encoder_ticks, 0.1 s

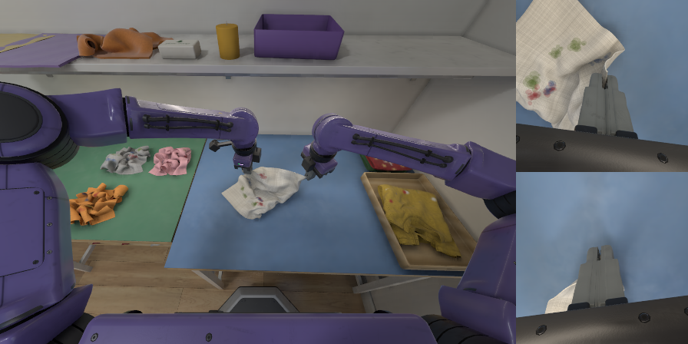R joints 109 50 77 112 -57 -99 -26, 495 -178 99, 17 -2 -98, -87 -47 -14, 2. L joints 128 15 53 95 -42 -71 -19, 521 35 99, 17 -2 -98, 96 -21 17, 3. Torso joints 604. Base. Head 0 50. Camera 127 0 555, 64 0 -77, 0 -100 0
3283,2620,2921,3327,1394,919,1748,2,3506,2220,2651,3133,1573,1235,1837,3,604,0,0,2048,2048,2617

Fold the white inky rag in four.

3350,2616,2914,3358,1436,909,1904,0,3590,2260,2643,3212,1588,1233,1900,0,604,0,0,2048,2048,2617
